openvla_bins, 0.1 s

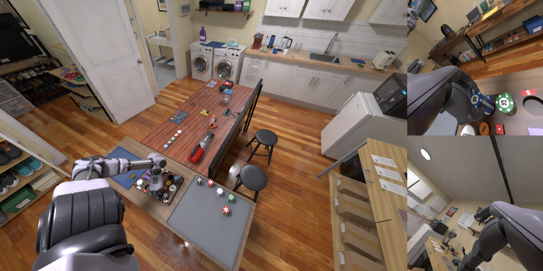R 263 539 282, 76 -2 65, 41 -77 -50, 96, tips 15 -12 123, 26 105 124, 5 106 125, -16 106 122, -40 102 103. L -301 352 879, 0 67 74, -2 -74 67, 32, tips 15 -23 124, 23 -70 125, 5 -69 125, -12 -43 56, -28 -40 50. Base. Head 59 48. Camera 998, 0 -67 -75

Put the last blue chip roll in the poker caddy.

128 128 128 128 128 128 255 128 128 128 128 128 128 128 128 128 128 128 128 128 128 128 128 128 128 128 128 128 46 128 128 128 128 128 128 128 128 128 128 128 128 128 128 128 128 128 128 128 128
